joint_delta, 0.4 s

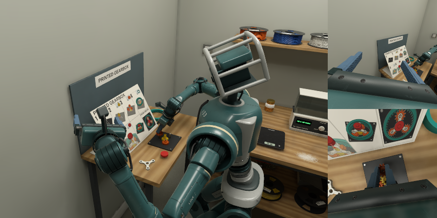R joints 79 48 -90 130 -125 87 85, 415 -157 886, 41 -3 -91, -5 -100 1, 17. L joints 20 63 47 104 -63 83 -34, 372 421 1271, 72 -69 -7, -68 -69 -24, 110. Torso joints 354. Base. Camera -56 929 1653, 34 -82 -47, -92 -39 3

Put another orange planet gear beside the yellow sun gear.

R488499493496483492502483 B500500500
